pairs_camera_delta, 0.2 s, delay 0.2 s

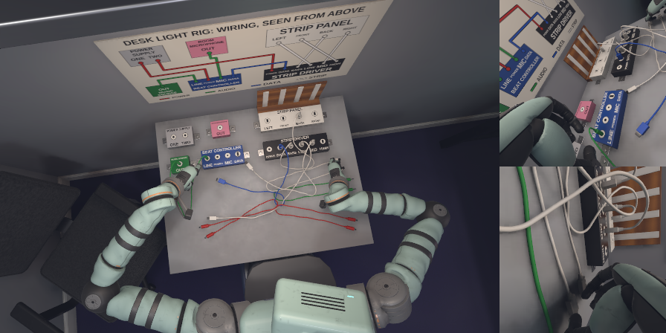R 334 11 1146, 55 -5 83, -33 -93 16, 13, tips 14 21 91, 15 58 92, 6 36 62. L -178 40 984, 1 17 99, -45 88 -15, 11, tips 14 -23 91, 14 -57 91, 5 -36 62. Base. Camera 1150, -2 -17 -99

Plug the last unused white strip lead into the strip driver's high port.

R: position x=+0 y=+5 z=+12 rotation rx=+1.0 ry=+2.0 rz=+0.0 grip=+1 thumb thumb_x=+0 thumb_y=+0 thumb_z=+0 index index_x=+0 index_y=+0 index_z=+0 middle middle_x=+0 middle_y=+1 middle_z=-1 | L: position x=+0 y=+0 z=+0 grip=-1 thumb thumb_x=+1 thumb_y=+0 thumb_z=+0 index index_x=+0 index_y=+1 index_z=+0 middle middle_x=+0 middle_y=+0 middle_z=+0 | base forward=+0 left=+0 turn_left=+0.0
